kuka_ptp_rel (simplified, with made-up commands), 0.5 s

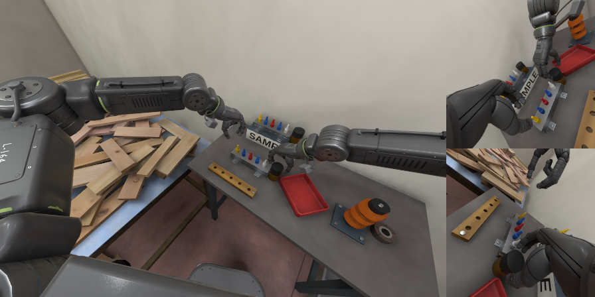R joints 112 50 -125 118 79 -34 24, 483 -128 81, -1 -2 -100, 67 75 -2, 48, tips 12 9 104, 20 69 105, 6 69 105, -8 34 55, -18 33 50. L joints 104 42 -101 107 91 -45 12, 519 45 173, 5 -7 -100, -56 82 -8, 27, tips 13 -19 104, 20 -59 105, 6 -59 105, -8 -34 56, -18 -33 50. Torso joints 704. Base. Camera 132 13 514, 67 12 -73, 17 -98 0

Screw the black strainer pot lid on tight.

R: PTP_REL {A1 -16.94, A2 -6.23, A3 21.32, A4 -21.98, A5 34.85, A6 -32.00, A7 -75.22}
L: PTP_REL {A1 0.14, A2 0.06, A3 0.10, A4 0.03, A5 0.19, A6 -0.14, A7 -0.07}
L: GRIP(27.4)
SET_torso({t1 -1.5})
